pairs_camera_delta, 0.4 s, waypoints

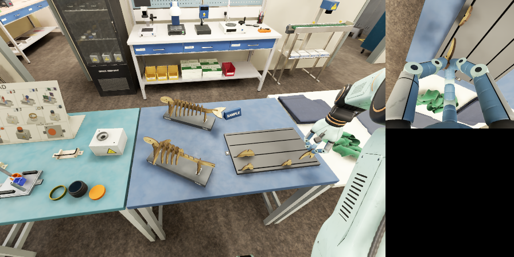R 505 83 685, 0 71 70, -13 -70 71, 1, tips 0 -13 146, 6 3 146, -6 3 146. Base. Camera 662, 0 -69 -73

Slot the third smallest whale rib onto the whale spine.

position x=-100 y=-18 z=-24 rotation rx=+0.1 ry=-6.7 rz=-6.6 grip=-1 thumb thumb_x=+0 thumb_y=+8 thumb_z=-4 index index_x=-11 index_y=-6 index_z=-7 middle middle_x=+12 middle_y=-6 middle_z=-7 | base forward=+0 left=+0 turn_left=+0.0
